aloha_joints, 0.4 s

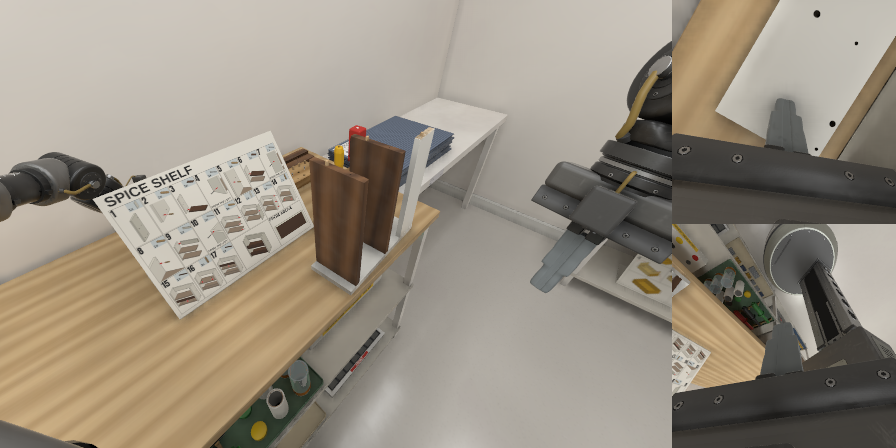R joints 134 36 -106 120 -64 51 46, 377 -173 324, -26 23 -94, -67 -75 0, 0. L joints 93 63 -120 61 -41 16 -93, 604 635 30, 42 -7 -90, -18 -98 -1, 0. Torso joints 743. Base. Head 13 42. Camera 130 18 586, 73 16 -67, 22 -98 0
[1.629, 1.096, -2.086, 1.064, -0.713, 0.284, -1.617, 0.00, 2.335, 0.631, -1.846, 2.096, -1.122, 0.897, 0.799, 0.00, 0.743, 0.000, 0.000, 0.000, 0.223, 0.731]

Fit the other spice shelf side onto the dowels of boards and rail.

[1.616, 1.096, -2.088, 1.057, -0.706, 0.291, -1.619, 0.00, 2.335, 0.626, -1.847, 2.090, -1.123, 0.899, 0.798, 0.00, 0.743, 0.000, 0.000, 0.000, 0.222, 0.731]
